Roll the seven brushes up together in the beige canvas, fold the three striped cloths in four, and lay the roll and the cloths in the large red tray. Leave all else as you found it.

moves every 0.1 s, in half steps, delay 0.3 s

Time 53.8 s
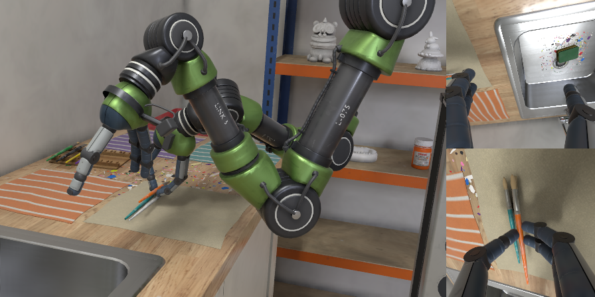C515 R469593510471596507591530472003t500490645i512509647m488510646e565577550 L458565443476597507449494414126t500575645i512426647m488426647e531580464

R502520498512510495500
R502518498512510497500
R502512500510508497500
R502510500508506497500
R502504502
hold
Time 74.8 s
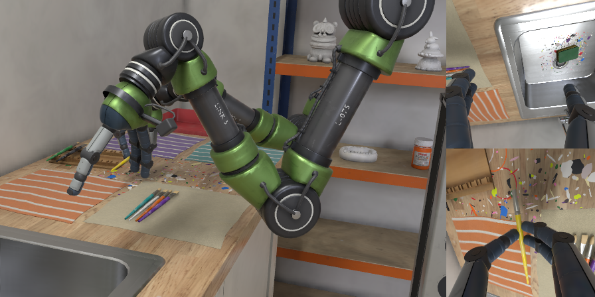C515 R451585541473595515592530474003t500490645i512509647m488510646e555574558 L458565443476597507449494414126t500575645i512426647m488426647e531580464

R571500419498506498500
R563502420
R551506422498504500500
R539514427
R526522438
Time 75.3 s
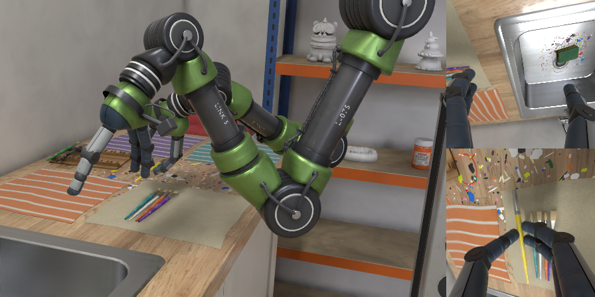C515 R467586525474595516591530470003t500490645i512509647m488510646e563577553 L458565443476597507449494414126t500575645i512426647m488426647e531580464

R519532451500500498500
R512536467
R507538484
R504536494
R504530500
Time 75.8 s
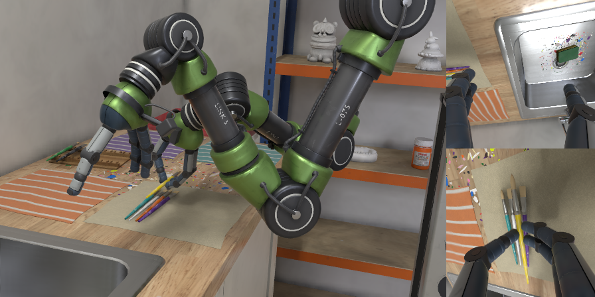C515 R474589512474595516590530469003t500490645i512509647m488510646e566576547 L458565443476597507449494414126t500575645i512426647m488426647e531580464

R502520500t500509497
R502512502
hold
hold
hold
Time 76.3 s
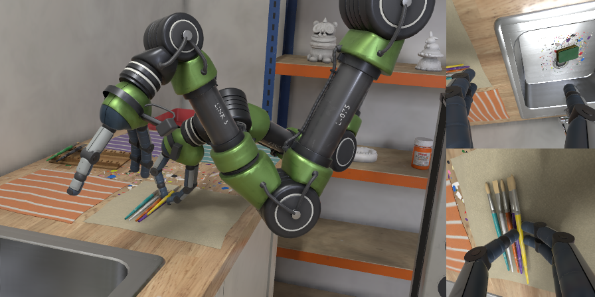C515 R475596508475595516590529469003t500490645i512509647m488510646e567577548 L458565443476597507449494414126t500575645i512426647m488426647e531580464

hold
Rt500505498i500496498m500496498
Rt500500499i500499500m500499500
Rt500498500i500501500m500502500
Rt500497500i500503500m500503500
Rt500497500i500504500m500504500
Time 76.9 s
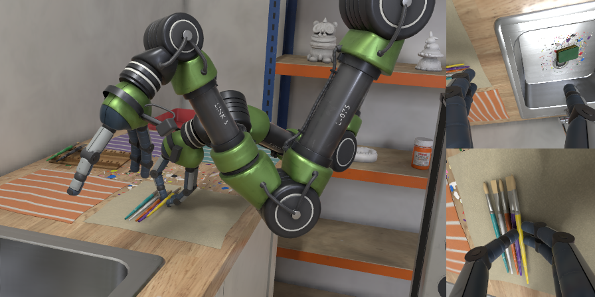C515 R475597508475595516590529469003t500489646i512510647m488510646e567577548 L458565443476597507449494414126t500575645i512426647m488426647e531580464

Rt500495500i500506500m500505500
Ri500504500m500503500
Rt500498500
hold
hold
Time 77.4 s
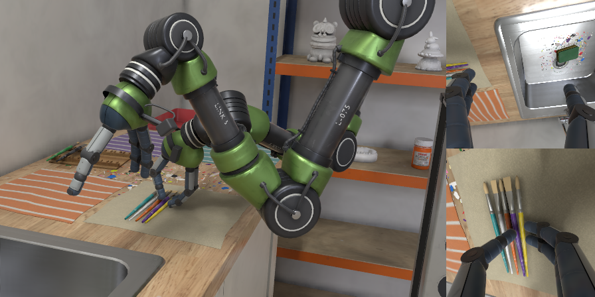C515 R475597508475595516590529469013t500484646i512514647m488515646e567577548 L458565443476597507449494414126t500575645i512426647m488426647e531580464

hold
hold
R504492500
R504484500
R502474500
R502466504
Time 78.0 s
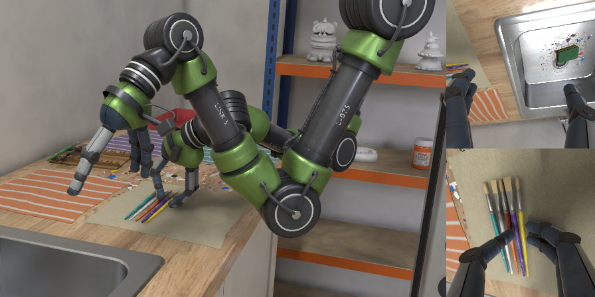C515 R475597508475595516590529469016t500483646i512516647m488516646e567577548 L458565443476597507449494414126t500575645i512426647m488426647e531580464

R499462510
R493460520
R484464535
R479470549
R472476560
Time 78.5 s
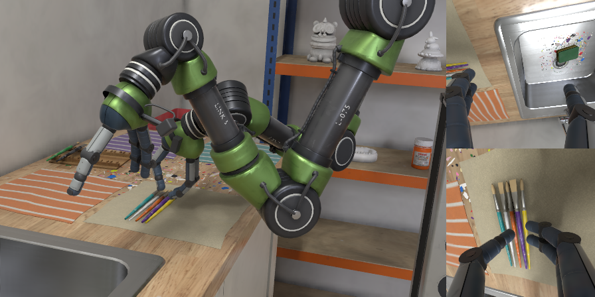C515 R475592509475595516590529469016t500483646i512516647m488516646e566576547 L458565443476597507449494414126t500575645i512426647m488426647e531580464

R465482569
R455488573500498502500
R447492576
R437496578502496504500
R429498579
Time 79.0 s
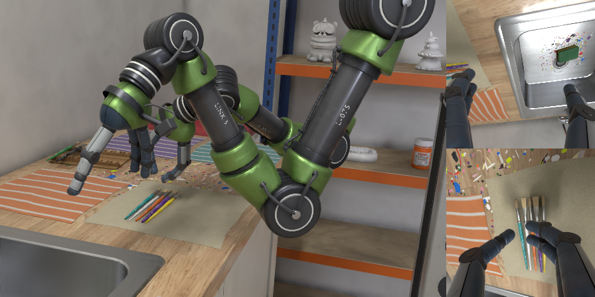C515 R470587518475596515591529469016t500483646i512516647m488516646e563576550 L458565443476597507449494414126t500575645i512426647m488426647e531580464

R423498579502494504500
R419496576
R417496574500494502500
R417496572500494502500
R415496572500494504500
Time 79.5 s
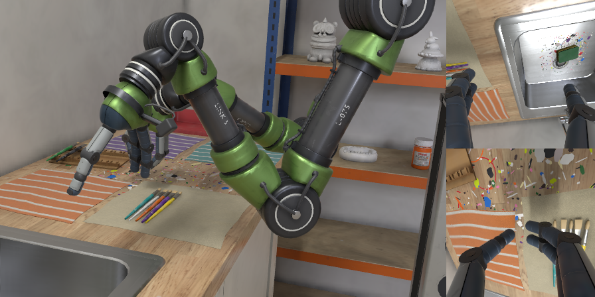C515 R454586535473595516591531472016t500483646i512516647m488516646e557575555 L458565443476597507449494414126t500575645i512426647m488426647e531580464

R415498572
R415498572502496504500
R415496572502496504500
R417496574502494504500
R419496574500494504500
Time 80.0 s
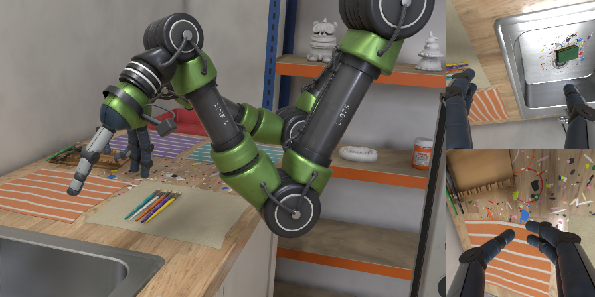C515 R436586550472595515592532475016t500483646i512516647m488516646e547569560 L458565443476597507449494414126t500575645i512426647m488426647e531580464

R421498577500494504500
R425498581500494504500
R431498583
R439498582502494504500
R449498580
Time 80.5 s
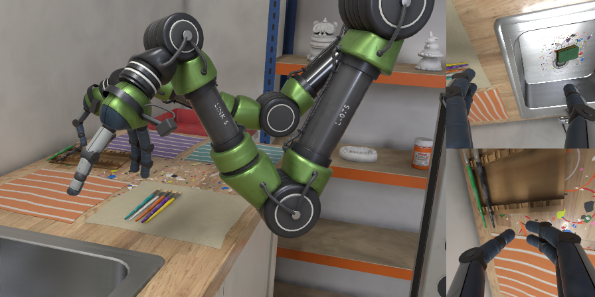C515 R418586565470594515592533479016t500483646i512516647m488516646e536561565 L458565443476597507449494414126t500575645i512426647m488426647e531580464

R461500579
R473506576500498502500
R484514567
R492524553498500500500
R497530538498500498500
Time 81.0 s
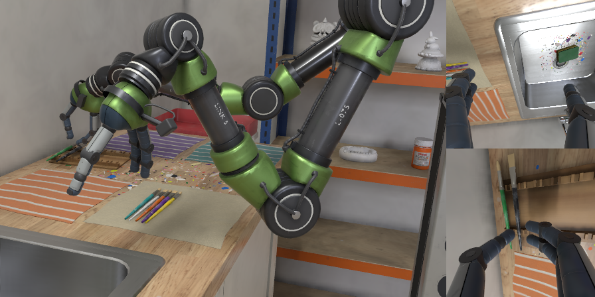C515 R407586580468594515592534482016t500483646i512516647m488516646e527553573 L458565443476597507449494414126t500575645i512426647m488426647e531580464

R499536522496500496500
R501536512496500494500
R502532506496500496500
R502524502
R504516500
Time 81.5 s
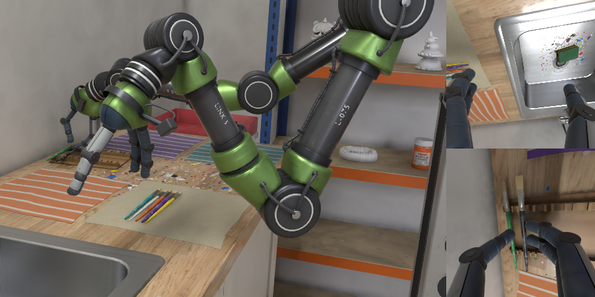C515 R404592590469594513593533482016t500483646i512516647m488516646e525550578 L458565443476597507449494414126t500575645i512426647m488426647e531580464

R504510500
hold
hold
hold
Rt500505500i500495500m500497501
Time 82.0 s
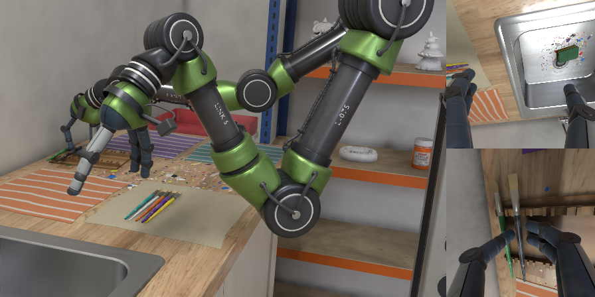C515 R404596590471595512593531482016t500483646i512516647m488516646e524549578 L458565443476597507449494414126t500575645i512426647m488426647e531580464

Rt500506500i500494500m500496501
Rt500506500
Rt500506500i500494500m500494500
Rt500501499i500499499m500494499
Rt500503499i500497499m500498499
R502500502t500507497i500495498m500496498
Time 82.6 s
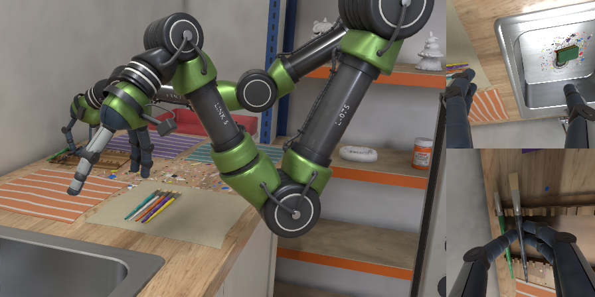C515 R404597590471595512593531482007t500488646i512511647m488512647e524549578 L458565443476597507449494414126t500575645i512426647m488426647e531580464

Rt500511495i500492497m500495497
Rt500512495i500491497m500493497
R504498502i500491496
Rt500510496m500492497
hold
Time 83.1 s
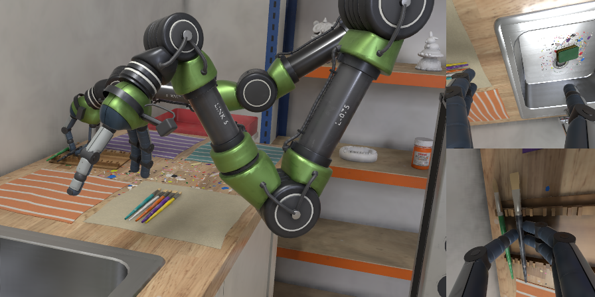C515 R404597590471595512593531482004t500489646i512511647m488511647e524549578 L458565443476597507449494414126t500575645i512426647m488426647e531580464

hold
R504494502
R504488502502500502500
R504478502502500504500
R504470500504500506500
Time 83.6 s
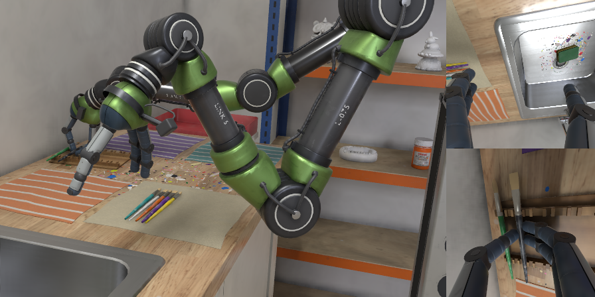C515 R404597590471595512593531482004t500489645i512511647m488511647e524549578 L458565443476597507449494414126t500575645i512426647m488426647e531580464

R506462494
R507458484504500504500
R512460469
R519464453
R528472438
